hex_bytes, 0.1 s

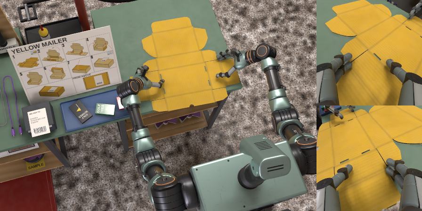R 348 1715 810, -72 69 4, 15 10 98, 79, tips 0 -48 145, 12 47 147, -12 47 147. L 38 1715 754, 46 69 56, 83 -10 -55, 80, tips 0 49 145, 12 -47 146, -12 -49 147. Base. Camera 2583, 3 94 34, 100 -4 0

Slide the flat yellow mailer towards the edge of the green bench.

7BB7B67C68008008006138008008008008008008008008007B98927CF80080080062E800800800800800800800800800800800800
